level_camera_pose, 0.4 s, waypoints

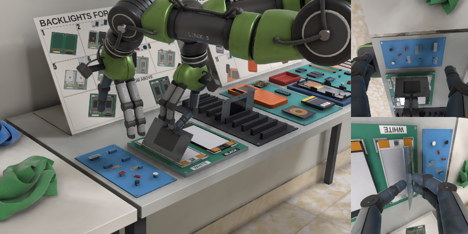R 9 491 1110, -33 91 -27, -65 -42 -63, 9, tips 0 -14 145, 12 13 146, -12 12 147. L -107 432 1005, 0 100 0, -56 1 83, 126, tips 0 75 145, 12 -74 147, -12 -74 147. Base. Camera 1366, 1 39 92, 100 -3 0
R502623527467591473435458437009t500500500i500500500m500500500 L473608501500600500444501583126t500500500i500500500m500500500 B500500500

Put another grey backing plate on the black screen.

R506631531467591473435458437027t500491500i500509500m500509500
